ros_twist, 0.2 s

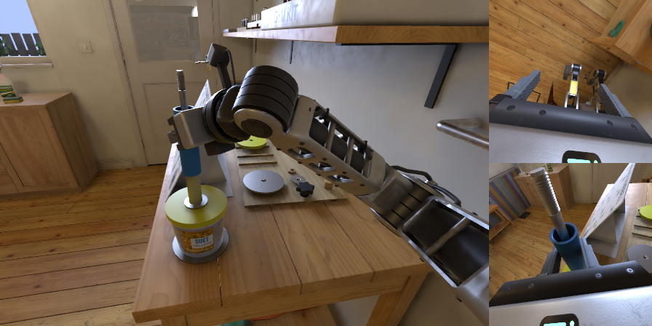R 524 -95 263, 85 30 -43, 33 -94 0, 35. L 326 209 220, 0 0 -100, 0 -100 0, 110. Base. Camera 123 -36 419, 80 -35 -48, -40 -92 0

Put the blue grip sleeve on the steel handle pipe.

right_twist: {linear: {x: 0.001, y: 0.000, z: -0.183}, angular: {x: 0.00, y: 0.00, z: 0.00}}
right_gripper: {position: 0.000}
left_twist: {linear: {x: 0.000, y: 0.000, z: 0.000}, angular: {x: 0.00, y: 0.00, z: 0.00}}
left_gripper: {position: 0.110}
cmd_vel: {linear: {x: 0.000, y: 0.000}, angular: {z: 0.00}}
